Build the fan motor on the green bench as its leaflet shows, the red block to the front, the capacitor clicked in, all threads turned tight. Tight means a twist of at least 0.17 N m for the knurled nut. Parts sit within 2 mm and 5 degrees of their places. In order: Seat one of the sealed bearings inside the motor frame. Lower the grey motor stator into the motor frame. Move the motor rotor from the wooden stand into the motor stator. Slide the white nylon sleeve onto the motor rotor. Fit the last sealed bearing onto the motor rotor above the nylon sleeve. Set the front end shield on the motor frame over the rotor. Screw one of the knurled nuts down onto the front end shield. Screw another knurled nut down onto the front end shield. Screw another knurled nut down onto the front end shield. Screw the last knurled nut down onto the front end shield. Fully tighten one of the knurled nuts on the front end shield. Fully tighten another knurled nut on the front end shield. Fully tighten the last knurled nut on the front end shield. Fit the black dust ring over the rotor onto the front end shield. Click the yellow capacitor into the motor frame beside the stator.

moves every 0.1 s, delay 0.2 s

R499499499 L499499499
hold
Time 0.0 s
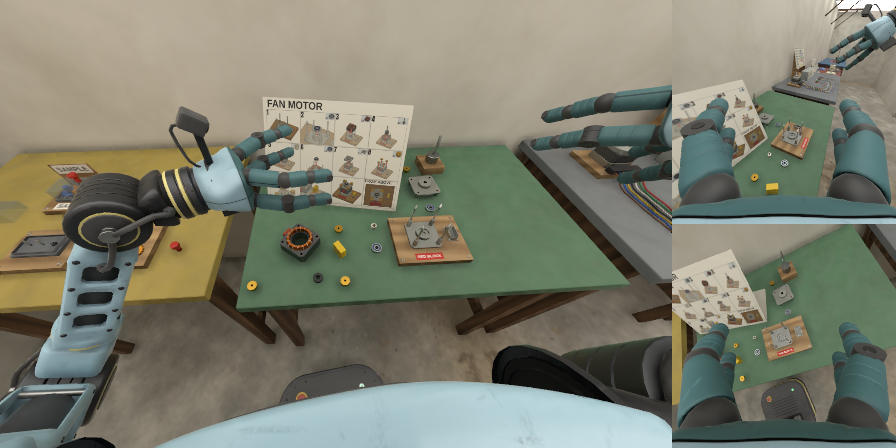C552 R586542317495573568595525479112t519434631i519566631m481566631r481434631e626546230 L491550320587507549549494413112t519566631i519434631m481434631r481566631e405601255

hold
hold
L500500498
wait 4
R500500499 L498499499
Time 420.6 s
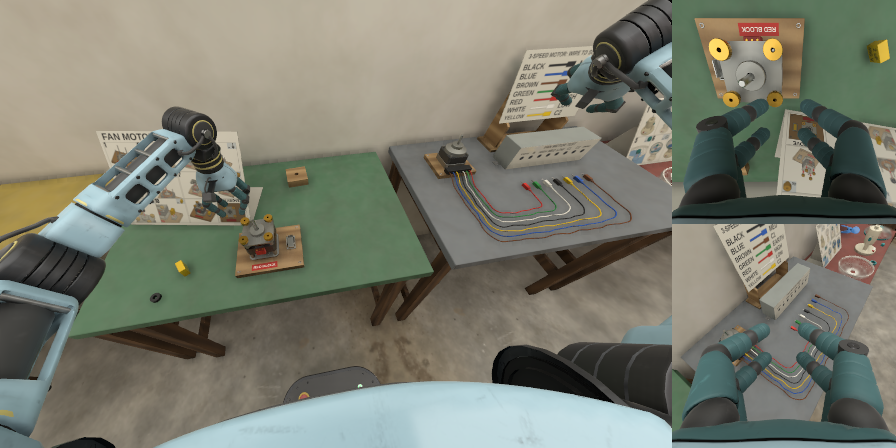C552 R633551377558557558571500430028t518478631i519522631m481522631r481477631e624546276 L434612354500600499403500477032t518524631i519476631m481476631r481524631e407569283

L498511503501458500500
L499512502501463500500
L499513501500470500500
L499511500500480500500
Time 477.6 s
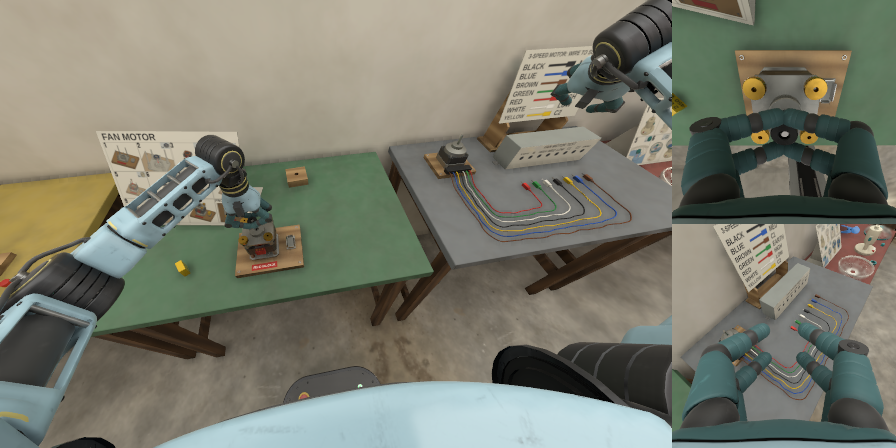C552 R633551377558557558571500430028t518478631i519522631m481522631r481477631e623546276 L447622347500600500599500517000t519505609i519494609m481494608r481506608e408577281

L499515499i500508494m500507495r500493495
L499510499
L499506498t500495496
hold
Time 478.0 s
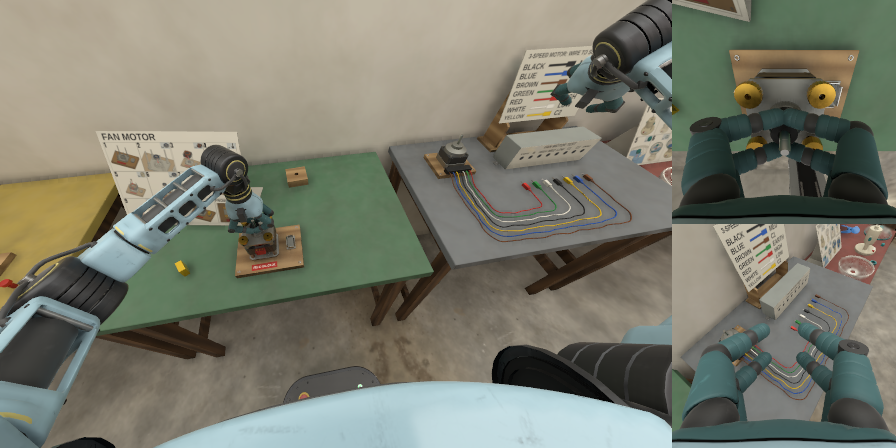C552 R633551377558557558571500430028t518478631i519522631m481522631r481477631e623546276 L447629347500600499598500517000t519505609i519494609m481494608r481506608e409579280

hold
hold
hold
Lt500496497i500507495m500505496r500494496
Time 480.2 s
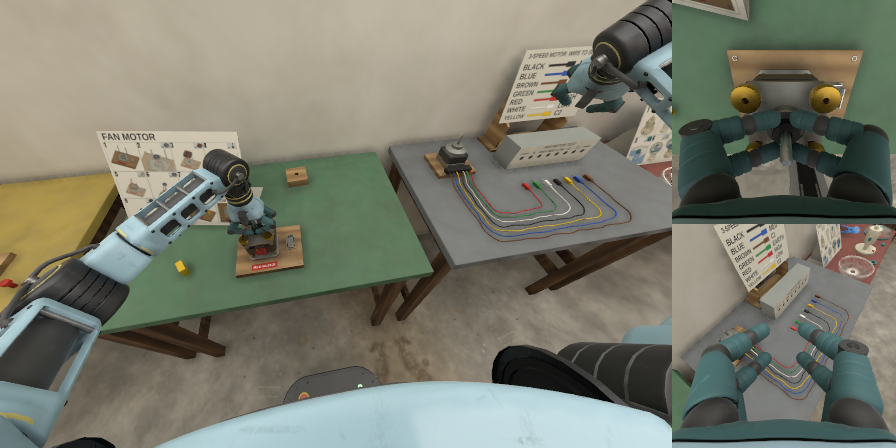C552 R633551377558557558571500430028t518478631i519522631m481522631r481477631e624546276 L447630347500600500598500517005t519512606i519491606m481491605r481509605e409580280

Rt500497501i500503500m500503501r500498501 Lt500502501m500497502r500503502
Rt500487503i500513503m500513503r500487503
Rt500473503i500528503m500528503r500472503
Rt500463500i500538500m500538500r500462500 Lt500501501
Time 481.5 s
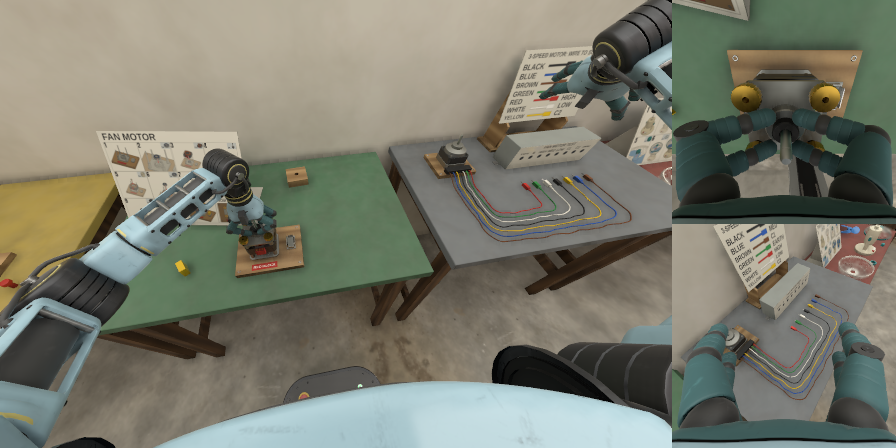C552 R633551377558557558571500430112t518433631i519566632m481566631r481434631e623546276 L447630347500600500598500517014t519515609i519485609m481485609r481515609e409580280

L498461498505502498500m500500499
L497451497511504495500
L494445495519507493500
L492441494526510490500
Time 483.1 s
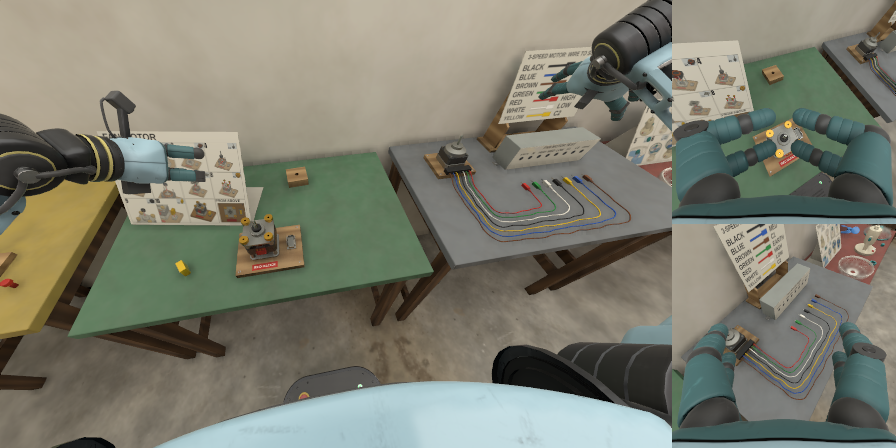C552 R633551377558557558571500430112t518433631i519566631m481566631r481434631e624546277 L435565342534559573594487467014t519515609i519485609m481485609r481515609e379565244

L483477492503505506500
L490488495
hold
hold
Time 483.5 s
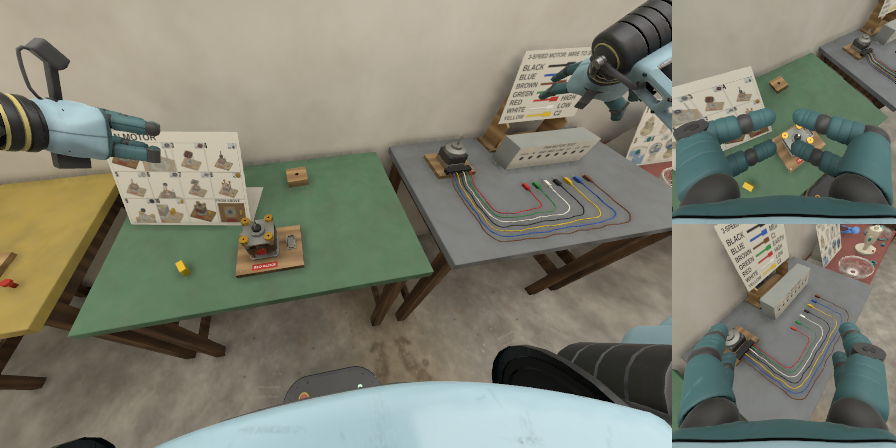C552 R633551377558557558571500430112t518433631i519566631m481566631r481434631e624546277 L427552339535558574591499458014t519515609i519485609m481485609r481515609e378560241

hold
hold
B501500503
B504501513
B508502527
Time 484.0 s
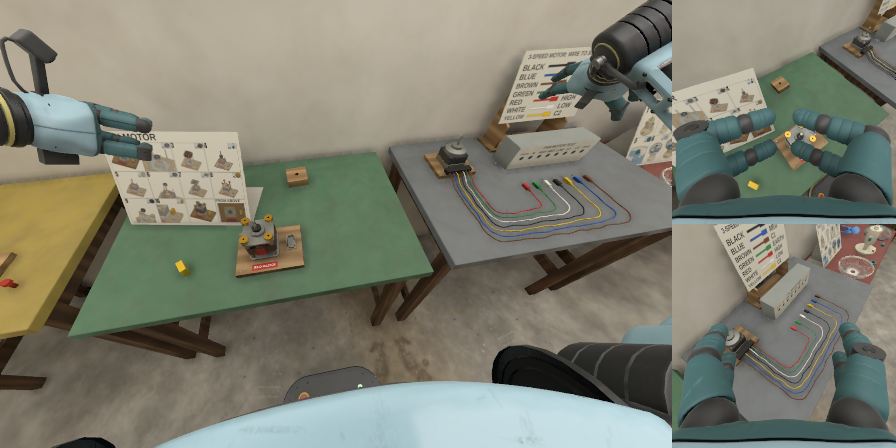C552 R633551377558557558571500430112t518433631i519566631m481566631r481434631e624546276 L426551339535558574590500457014t519515609i519485609m481485609r481515609e377560241

B511504541
B515505553
B518505562
B520506569
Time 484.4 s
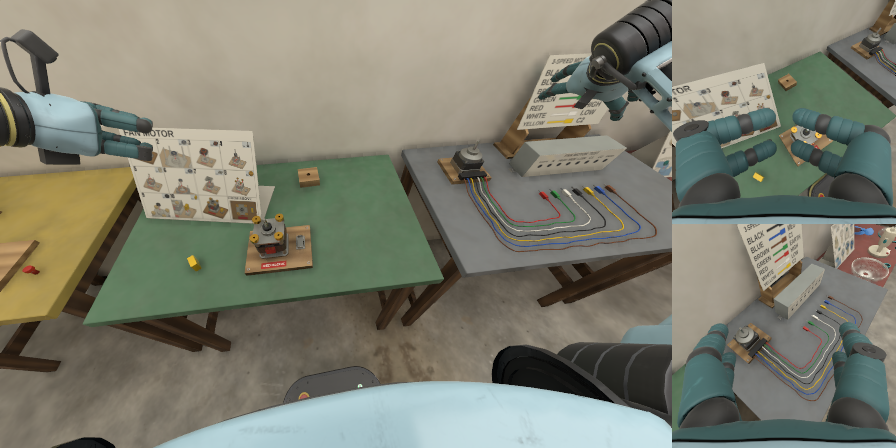C552 R633551377557557558571500430112t518434631i519566631m481566631r481434631e623546277 L426551340535558574590500457014t519515609i519485609m481485609r481515609e377560242

B520507573
B521507575
B520506573
B519506568
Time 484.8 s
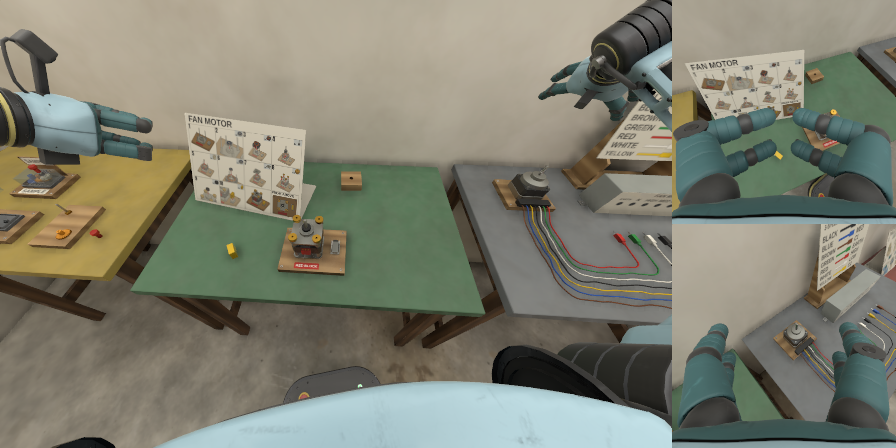C552 R633552377558557558571500430112t518434631i519566631m481566631r481434631e623546276 L426551339535558574590500457014t519515609i519485609m481485609r481515609e377560241

B517505561
B515504551
B511503539
B507503525
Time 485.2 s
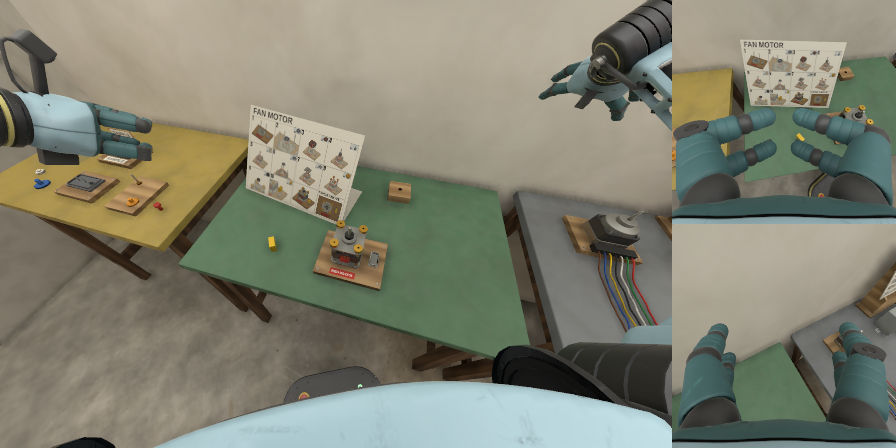C552 R633551377558557558571500430112t518434631i519566631m481566631r481434631e624546276 L427551339535558574590500457014t519515609i519485609m481485609r481515609e378560240

B503501511
hold
hold
hold
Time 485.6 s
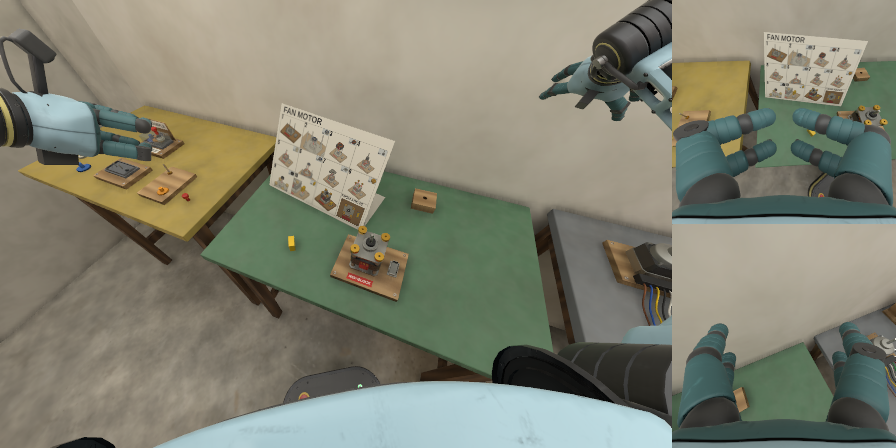C552 R633551376558557558571500430112t518433631i519566631m481566631r481434631e624546276 L427551339535557574590500457014t519515609i519485609m481485609r481515609e378560240

hold
hold
hold
hold
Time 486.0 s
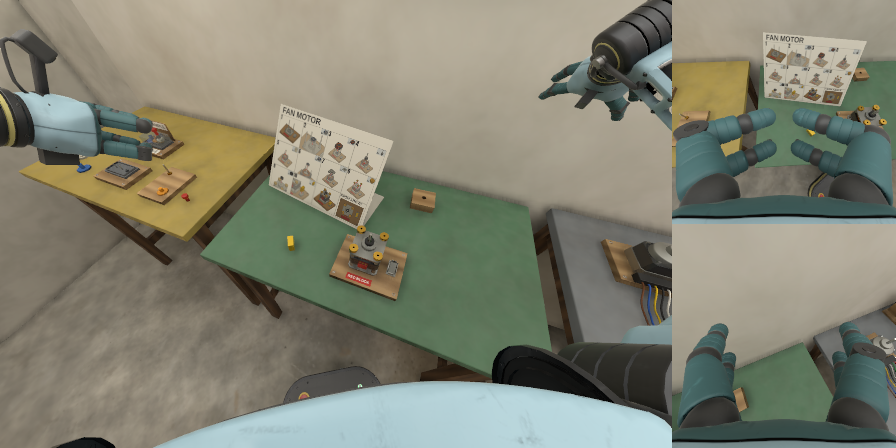C552 R633551377558557558571500430112t518433631i519566631m481566631r481434631e623546277 L426551339535558574590500457014t519515609i519485609m481485609r481515609e377560241

hold
hold
hold
hold
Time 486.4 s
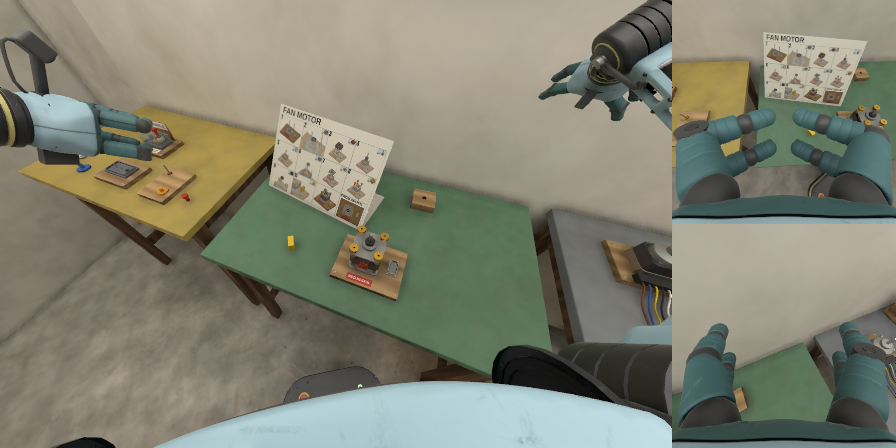C552 R633551377558557558571500430112t518433631i519566631m481566631r481434631e624546276 L426551339535558574590500457014t519515609i519485609m481485609r481515609e377560241

R492500497498498500500t500511500i500489500m500489500r500511500
R482500496495495500500t500512500i500488500m500488500r500512500
R465502493489491500500i500489500r500511500
R448503491484486499500t500509499i500490499m500490499r500510499
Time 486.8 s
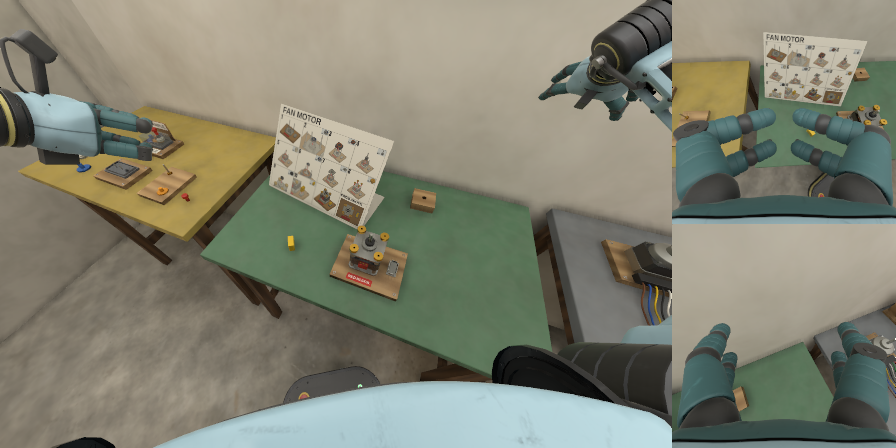C552 R631551377557558558572499431101t518442632i519559632m481559632r481441632e624546277 L426551339535558574590500457014t519515609i519485609m481485609r481515609e377560241

R432506489479481499500t500510499i500490499m500490499r500511499
R422508487476478499500t500511497i500489497m500490498r500511496
R417511486475475500500t500512489i500488490m500489491r500512489
R416513486476474501500t500511487i500487486m500486486r500511488
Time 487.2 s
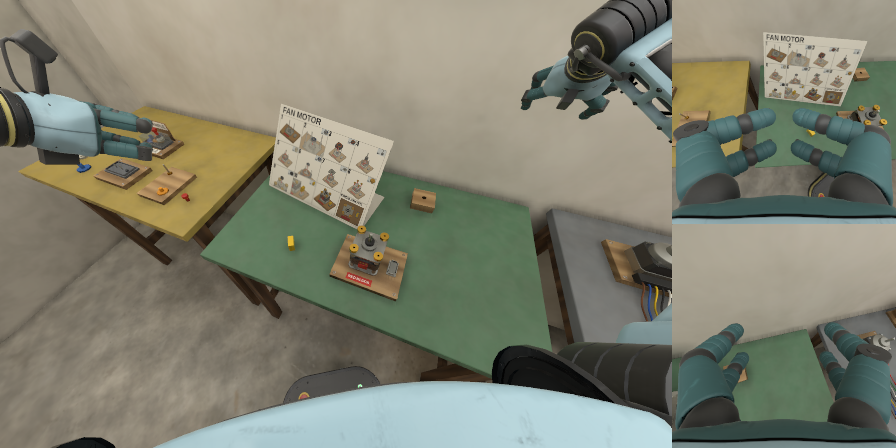C552 R616553374549567556581488443080t518452631i519549631m481549631r481452631e622545280 L426551339535558574590500457014t519515609i519485609m481485609r481515609e377560241

R415516486477472502500t500509498i500487501m500487501r500514498e480491528
R415518485478471502500t500501497i500499497m500500498r500504494e478490528
R416519485479470503500t500503499i500495499m500495499r500506499
R416521485480469503500t500514493i500479490m500479490r500519492
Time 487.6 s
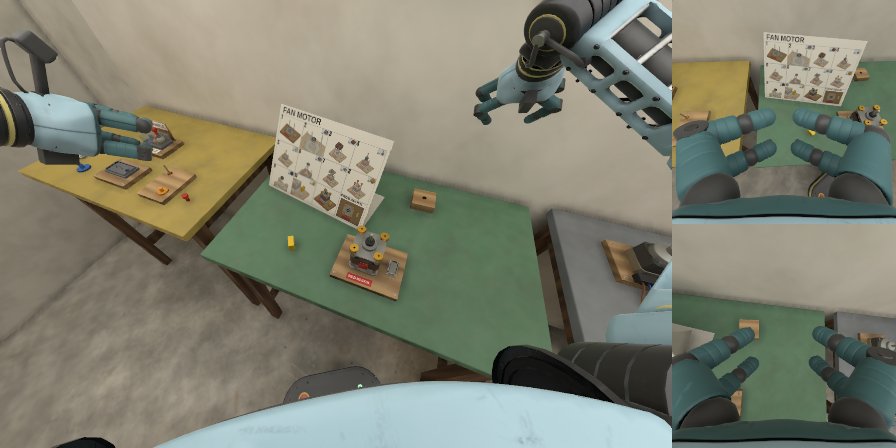C552 R586558370532582548594477476053t518465623i519534625m481535626r481467623e615542290 L427551339535558574590500457014t519515609i519485609m481485609r481515609e378560241

R416523486482468504500t500502495i500499493m500498492r500499496
R417525486484467505500t500502498i500497498m500496498r500504497
R417527486485467507500t500508494i500489492m500489492r500512491
R418529486487467508500t500496500i500506499m500506498r500494499
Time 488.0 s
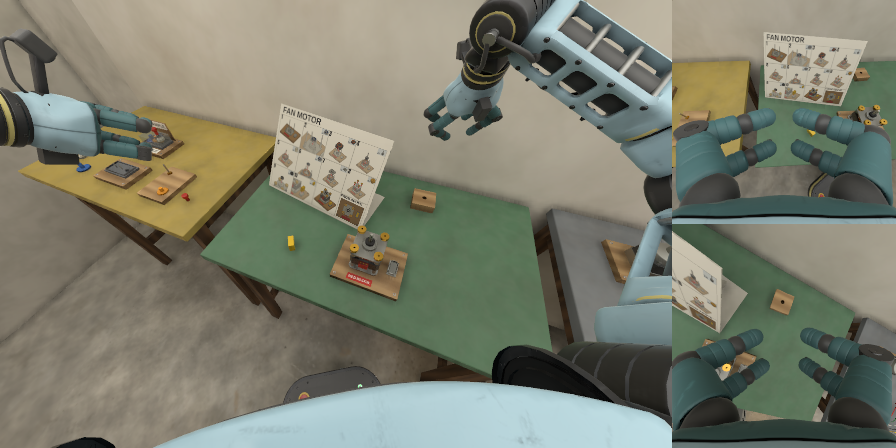C552 R563564366518590540597477508037t518471617i519525618m481526618r481474617e610541297 L427551339535558574590500457014t519515609i519485609m481485609r481515609e378560241

R419531486488466508500i500508499
R420533486490466509500
R421535487492466510500
R422538487494466511500r500497501
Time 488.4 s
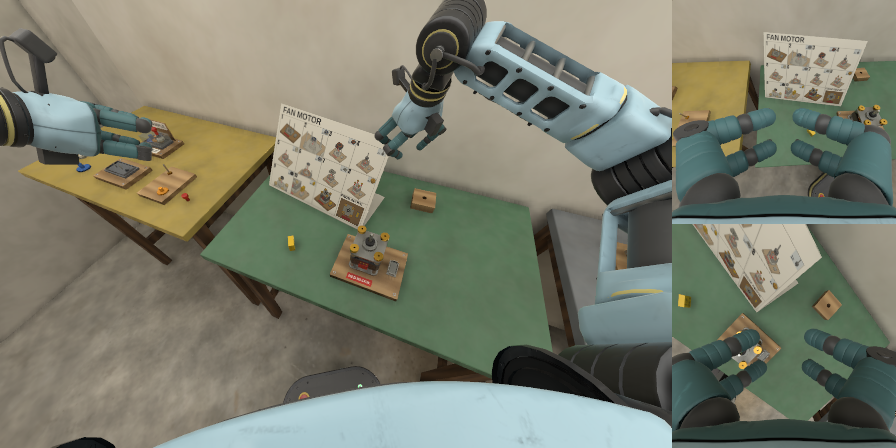C552 R538574362499596529589487544045t518468616i519529616m481529616r481471616e601543305 L427551339535558574590500457014t519515609i519485609m481485609r481515609e378560241

R424541487495466512500
R425544487497466513500
R427547487498466514500
R429550488500466515500
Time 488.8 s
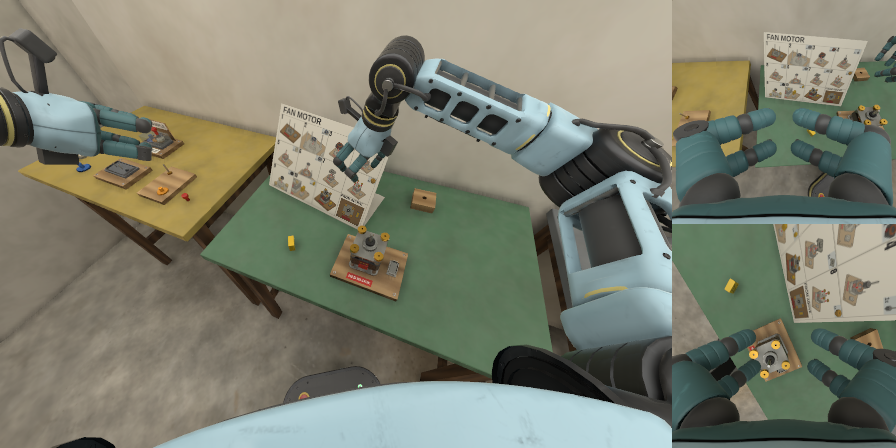C552 R513585358481596518568500574051t518466617i519533617m481533616r481467617e591548311 L427551339535558574590500457014t519515609i519485609m481485609r481515609e378560241

R432554488502467516500
R435557489503467517500
R439562489505468518500
R444565490506469519500
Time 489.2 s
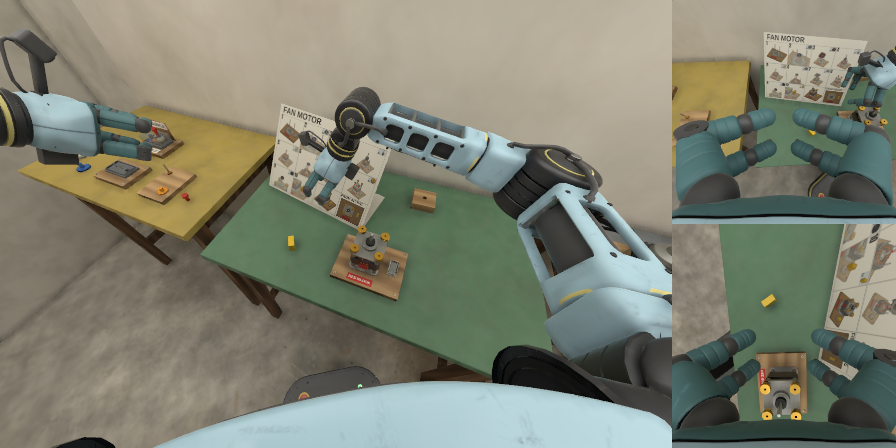C552 R488603354460591505532509594051t518466617i519533617m481533616r481467617e578560315 L427551339535558574590500457014t519515609i519485609m481485609r481515609e378560241

R450566491508472519500
R458563493508475518500
R468552494507480514500
R479539496506486511500
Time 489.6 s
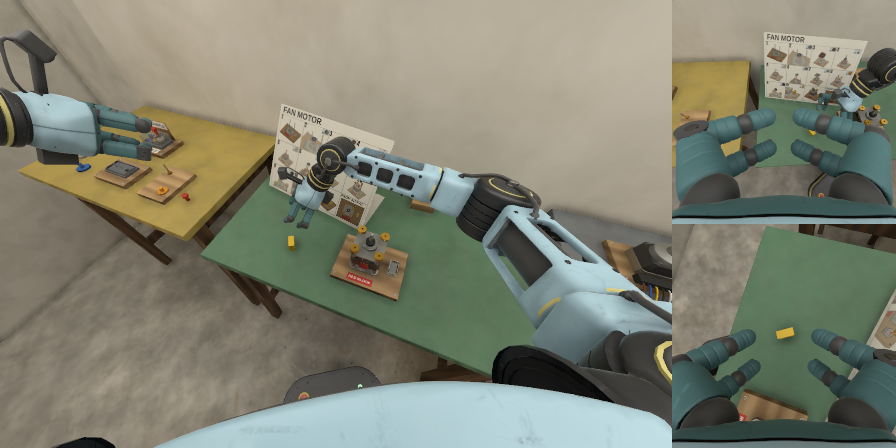C552 R471623351443582495499506600051t518466617i519533617m481533616r481467617e568574313 L427551339535558574590500457014t519515609i519485609m481485609r481515609e378560241

R488524497504492507500
hold
hold
hold
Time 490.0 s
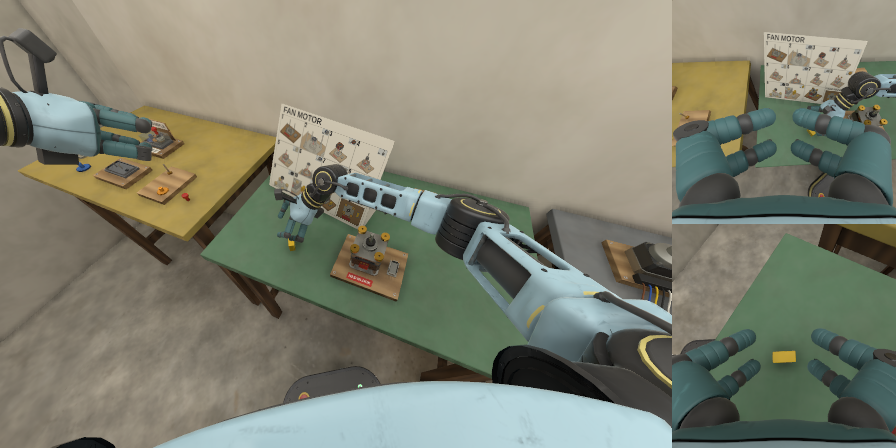C552 R465632350437577491486501599051t518466617i519533617m481533616r481467617e563580311 L427551339535558574590500457014t519515609i519485609m481485609r481515609e378560241

hold
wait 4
R503499500
hold
R503499499
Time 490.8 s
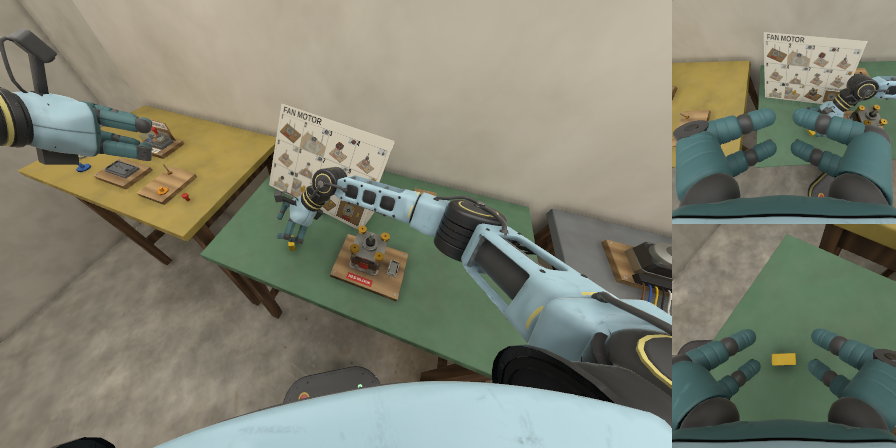C552 R465633350436577491486500599051t518466617i519533617m481533616r481467617e562580311 L427551339535557574590500457014t519515609i519485609m481485609r481515609e378560241

hold
hold
hold
R500505499
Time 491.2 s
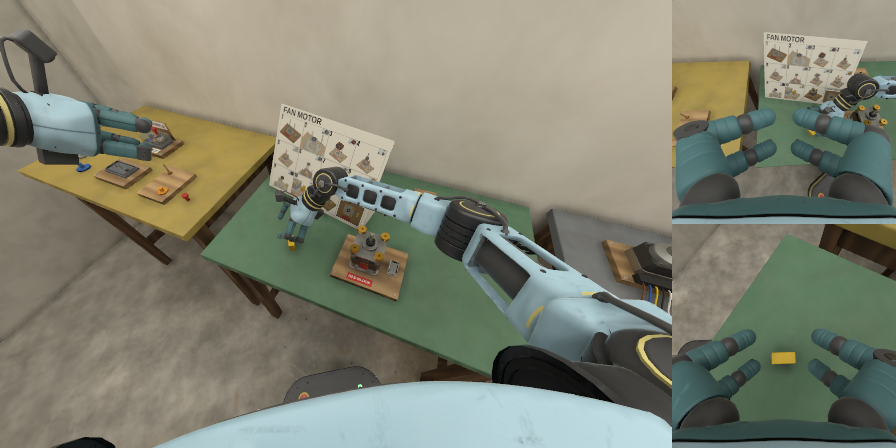C552 R466633350436577491486500599051t518466617i519533617m481533616r481467617e563580311 L427551339535557574590500457014t519515609i519485609m481485609r481515609e378560241

R498511499500499500500
R495523498500498500500
R492532497500497500500
R492537497
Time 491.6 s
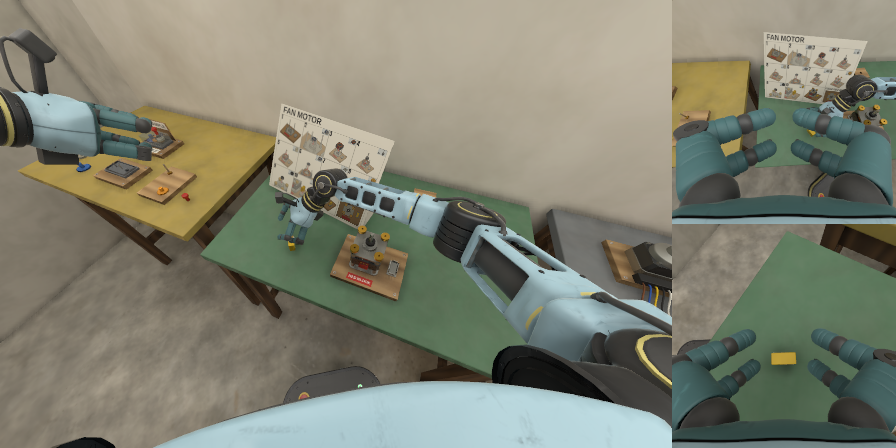C552 R465636350436577490485500599051t518466617i519533617m481533616r481467617e561581311 L427551339535558574590500457014t519515609i519485609m481485609r481515609e378560241

R494536497501498500500
R497529497
R499520498
hold
